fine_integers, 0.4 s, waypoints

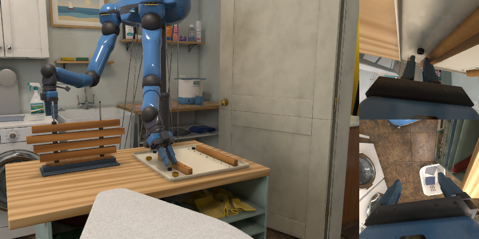R 561 -19 1002, 0 0 -100, 7 100 0, 94. L 395 730 880, 7 66 -74, -99 10 0, 23. Base. Camera 1192 1666 1245, -66 -73 -16, -74 67 0
56138,-1893,100231,-1101,-31373,-10,9400,39499,72984,88011,-16884,18718,6430,2269,0,0,0

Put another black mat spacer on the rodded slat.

56152,-1807,100246,-882,-31388,10,9400,39499,72984,86411,-16880,18722,6422,2269,19,-22,-4
